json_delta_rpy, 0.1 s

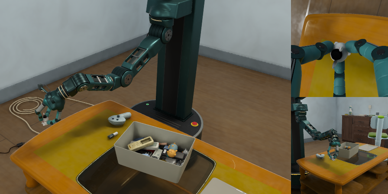R 765 -137 143, 26 -43 -86, -90 21 -38, 23, tips 0 -19 152, 16 9 152, -18 11 151. Camera 1376 888 905, -69 -52 -50, -61 79 2

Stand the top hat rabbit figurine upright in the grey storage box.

{"arm": {"position": {"x": -7.4, "y": 18.2, "z": 8.7}, "grip": 0.06}}
